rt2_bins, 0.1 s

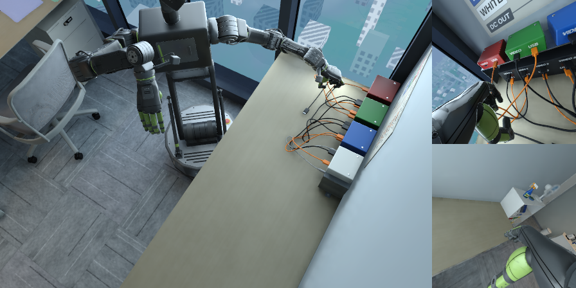R 501 -50 526, 0 0 -100, 100 0 0, 96, tips 15 -12 123, 21 106 124, 4 106 125, -13 107 122, -28 104 102. L 218 676 130, 6 -1 -100, -14 -99 0, 20, tips 17 -22 106, 17 -71 107, 6 -43 74, -10 -40 67, -22 -39 60. Base. Camera 1136 160 1526, -45 -3 -89, 10 99 -8

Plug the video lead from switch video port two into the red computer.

0 128 128 128 128 128 128 0 128 128 128 128 128 128 128 128 128 128 128 128 128 128 128 131 117 119 124 118 107 201 128 128 128 128 128 128 128 128 128 128 128 128 128 128 128 128 128 128
